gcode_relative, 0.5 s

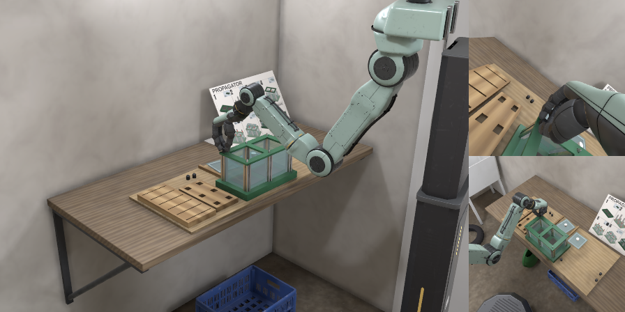R 694 -74 1043, -1 -1 -100, 97 -26 -1, 4, tips 20 44 149, 31 69 149, 7 65 149, -13 52 67. Base. Camera -345 1640 1913, 46 -79 -41, -86 -50 0

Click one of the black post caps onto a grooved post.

G91 G1 X0.0 Y-0.3 Z-13.3 A0.0 B0.0 C0.0 S0.0
